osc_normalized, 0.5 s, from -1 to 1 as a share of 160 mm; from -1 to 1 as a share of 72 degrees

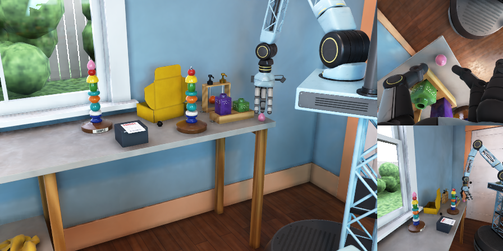R 436 -262 79, 1 0 -100, -31 95 0, 58, tips 0 -42 176, 30 124 157, 0 39 178, -30 124 157. Camera -100 1554 666, 44 -83 -35, -89 -46 -1

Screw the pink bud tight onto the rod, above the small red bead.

[-0.006, 0.008, -0.260, 0.000, 0.000, 0.000, 0.49, 0.000, 0.046, 0.001, 0.000, 0.000, 0.000, 0.000, -0.060, 0.000, 0.000, 0.000, 0.000]
